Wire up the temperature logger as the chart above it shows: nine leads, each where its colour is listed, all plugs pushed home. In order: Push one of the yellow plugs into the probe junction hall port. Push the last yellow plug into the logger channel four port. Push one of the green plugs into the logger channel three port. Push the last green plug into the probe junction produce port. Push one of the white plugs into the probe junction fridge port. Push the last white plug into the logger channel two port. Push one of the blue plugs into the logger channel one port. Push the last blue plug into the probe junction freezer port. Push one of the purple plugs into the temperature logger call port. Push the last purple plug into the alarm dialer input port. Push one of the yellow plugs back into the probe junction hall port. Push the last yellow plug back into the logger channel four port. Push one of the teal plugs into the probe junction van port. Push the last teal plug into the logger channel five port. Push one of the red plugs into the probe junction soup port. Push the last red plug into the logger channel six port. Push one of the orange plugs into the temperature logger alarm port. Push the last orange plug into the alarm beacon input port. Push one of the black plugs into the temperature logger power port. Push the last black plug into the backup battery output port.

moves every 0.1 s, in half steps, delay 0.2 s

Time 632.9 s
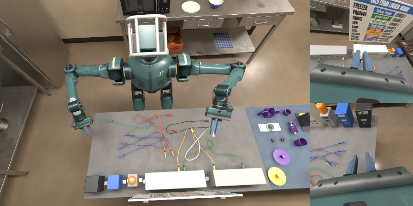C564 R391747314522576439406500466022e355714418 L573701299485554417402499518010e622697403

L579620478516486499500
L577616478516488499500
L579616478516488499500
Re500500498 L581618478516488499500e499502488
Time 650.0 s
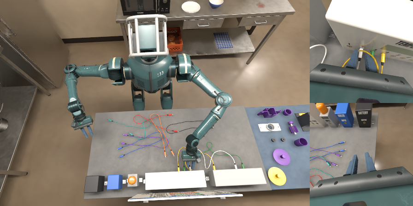C564 R391747314522576439406500466022e355714418 L551776269499576435400500501022e599708358

Re500500500 L411470568500564500500e517468517
Re500500500 L399480567500568500500e506476506
Re500498500 L393492565500570500500e492482494
L391496563498570500500e481482481
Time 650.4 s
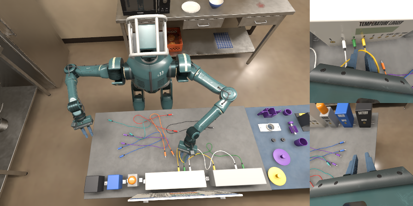C564 R391747314522576439406500466022e355714418 L534770283472576442410500544022e603703362

L391502561498570500500
L387502561500570500500
L387506558500570500500
L383506560498572500500
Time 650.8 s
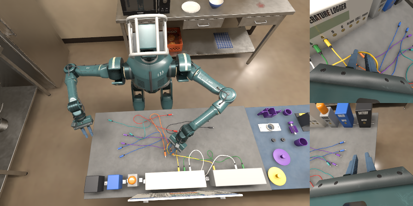C564 R391747314522576439406500466022e355713418 L515770294450576459437500578022e600700359

L373504564500572502500
L371506566500574504500
L356504573502576508500
L335502584503580510500
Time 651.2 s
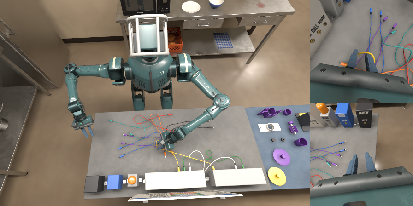C564 R392746313522577440406500465022e355713418 L496773304440579490485502599023e588706350

L494496502500496500500 B500500500
hold
L478504507502504506500
hold
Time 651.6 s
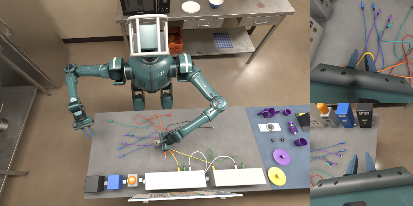C564 R391747314522576439406500465022e355713418 L495773304444582492491504600021e586706349

hold
L486496507
L490498505
L490498505
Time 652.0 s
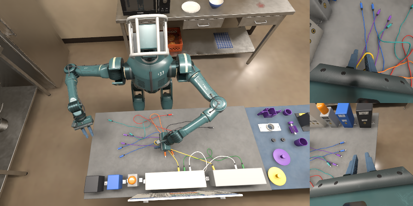C564 R392747314522576440406500465022e355713418 L495774304442581493492503600021e587707349

L490498505
L492498504
L494500504
L494500504
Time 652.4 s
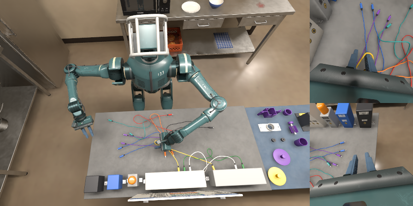C564 R392747314522576440406500465022e355713418 L496773304441581494493503600021e587707349

L496500502
hold
L496500502
hold
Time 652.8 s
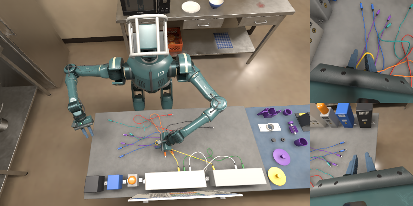C564 R392747314522576440406500465022e355713418 L496773304441581494493502600022e588708350

L488498505502504500500
L471496515504516498500
L446496527504528496500
L414496542502540496500
